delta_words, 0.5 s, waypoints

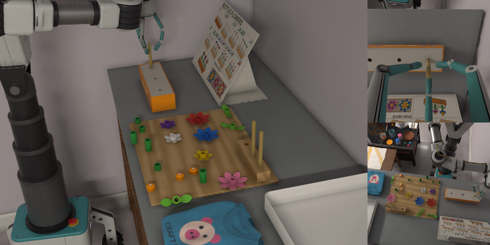R -174 759 1841, 1 100 1, 29 -2 96, 37, tips 0 -25 199, 22 13 199, -21 12 199. Base. Camera 1709, -3 52 86, 100 5 0

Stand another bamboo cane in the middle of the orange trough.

R right 3 up 27 near 5 open 1t500500500i500500500m499500500 B500500500
